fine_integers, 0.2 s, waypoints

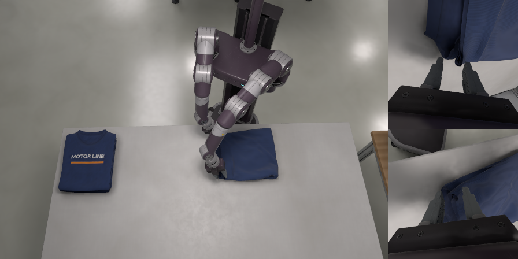R 338 19 50, -20 41 -89, -38 80 46, 38. L 562 130 53, 6 43 -90, -41 84 37, 40. Base. Camera 1096 236 1732, -39 -19 -90, -43 90 -1
33768,1913,5010,6560,-28780,-6923,3824,56190,12994,5288,-5859,28633,6275,3967,0,0,0

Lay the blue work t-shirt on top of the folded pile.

34107,1226,5556,6610,-28961,-6456,3824,56501,12287,5762,-5918,28681,5826,4046,13,-14,-2
